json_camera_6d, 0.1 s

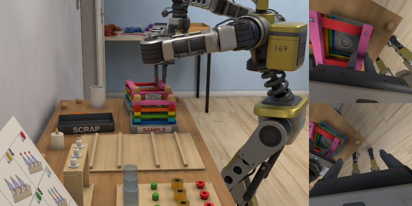R 107 -254 1835, -1 96 28, 50 -24 83, 110. L 24 -91 1739, -1 96 28, 98 -5 21, 21. Base. Camera 509, 1 -96 -28
{"right": {"position": [0.107, -0.254, 1.835], "rotation": [-0.867, -0.146, 0.477, 0.498, -0.237, 0.834], "gripper": 0.110}, "left": {"position": [0.024, -0.091, 1.739], "rotation": [-0.216, -0.274, 0.937, 0.976, -0.053, 0.210], "gripper": 0.021}, "base": [0.000, 0.000, 0.000]}

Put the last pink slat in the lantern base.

{"right": {"position": [0.107, -0.254, 1.835], "rotation": [-0.867, -0.146, 0.477, 0.498, -0.237, 0.834], "gripper": 0.110}, "left": {"position": [0.024, -0.088, 1.740], "rotation": [-0.216, -0.275, 0.937, 0.976, -0.052, 0.210], "gripper": 0.000}, "base": [0.000, 0.000, 0.000]}
